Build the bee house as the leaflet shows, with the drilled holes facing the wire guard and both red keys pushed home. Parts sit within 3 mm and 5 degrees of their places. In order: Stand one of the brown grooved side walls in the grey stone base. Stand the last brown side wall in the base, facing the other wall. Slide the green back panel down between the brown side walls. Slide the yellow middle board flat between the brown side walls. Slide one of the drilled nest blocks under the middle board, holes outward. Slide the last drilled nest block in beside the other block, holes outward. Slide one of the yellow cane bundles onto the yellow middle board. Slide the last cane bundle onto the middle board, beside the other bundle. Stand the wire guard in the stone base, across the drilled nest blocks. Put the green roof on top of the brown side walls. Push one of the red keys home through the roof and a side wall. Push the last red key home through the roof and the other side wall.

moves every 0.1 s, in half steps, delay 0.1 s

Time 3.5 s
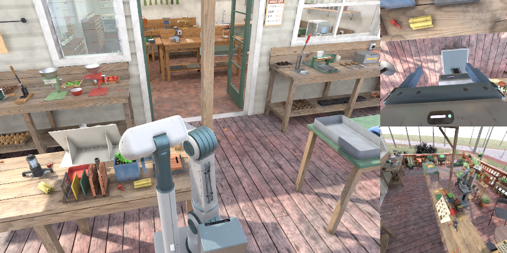C531 R458698478500600500597500522110e512613415

hold
R500494500
R500482500e500482500
R500466500e500464500
R500452500e500452500
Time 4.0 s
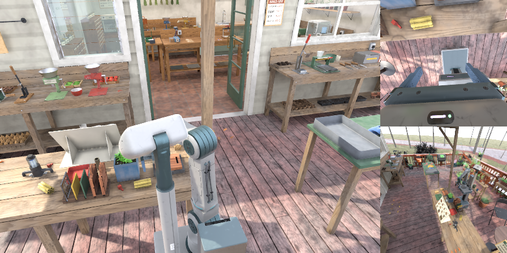C531 R458695478500600500597500522110e513612415

R500444500e501454499
R500446500e501456499
R500456500e500456500
R501458501e500456500
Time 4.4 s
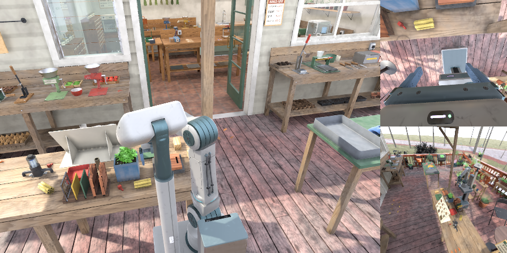C531 R458685478500600500597500522110e513603414

R500458500e500456500
R500460500e500456500
R500472500e497458503
hold
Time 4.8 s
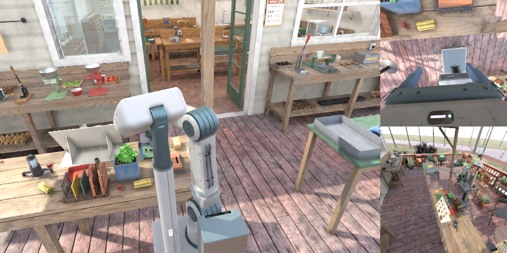C531 R458676478500600500597500522110e513594415

hold
hold
hold
hold
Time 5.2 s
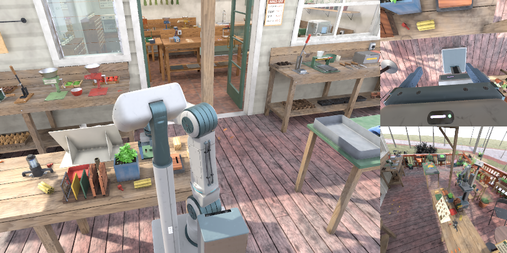C531 R458676478500600500597500522110e512591415

R516494499500504500500
R537488498500508500500
R568478496500512500500
R591470494500518500497
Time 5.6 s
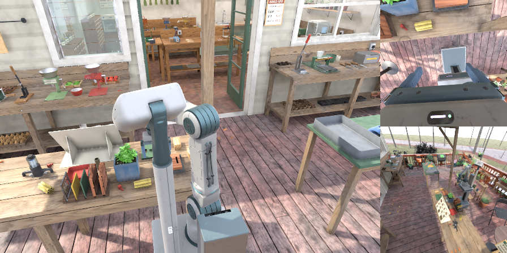C531 R463674478500600500598500519110e514591413

R608466494500522500500
R613464494500522500477
R615464496500522500500
R613464494500524497477
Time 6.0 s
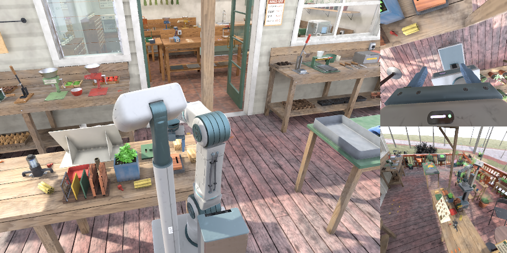C531 R485668477499600500600501504084e521591402

R615464493500524497500
R616464495500524497477e519508462
R616464495500524500500
R615464496500522500497
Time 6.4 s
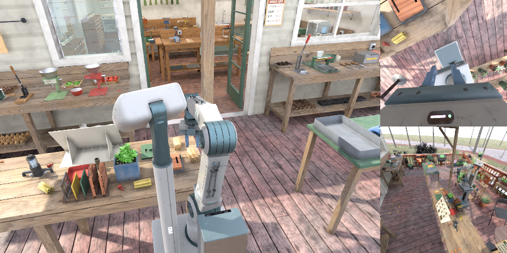C531 R508660476500600500599500487037e525593392

R615464496500524497500
R615464496500524497500
R616464495499524499500
R616464495499522499500
